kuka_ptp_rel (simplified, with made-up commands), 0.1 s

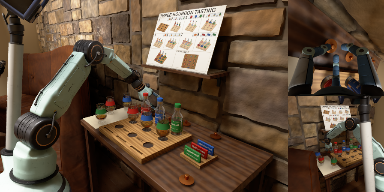R joints -18 28 85 -50 39 140, 644 100 59, 53 -28 -80, -6 -95 30, 30, tips 0 -23 147, 20 12 147, -20 12 147. Torso joints 157. Base. Camera -148 -772 486, 60 75 -29, 78 -63 -1

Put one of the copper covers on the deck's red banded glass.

PTP_REL {A1 0.03, A2 0.08, A3 -0.18, A4 0.11, A5 0.04, A6 -0.15}
GRIP(30.1)
